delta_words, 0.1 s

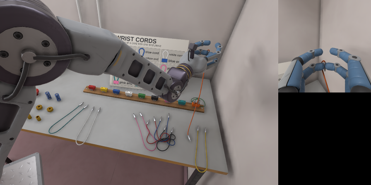R 276 268 551, 71 -22 67, 68 -7 -73, 17, tips 18 -11 141, 18 21 145, -18 9 131, -18 -9 130. Camera 622, 2 67 74, 100 -3 0

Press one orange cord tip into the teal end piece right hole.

R right 12 down 28 away 48 tipaway 1 ccw 3 tipright 2 close 1i500499499m500473478r500527478
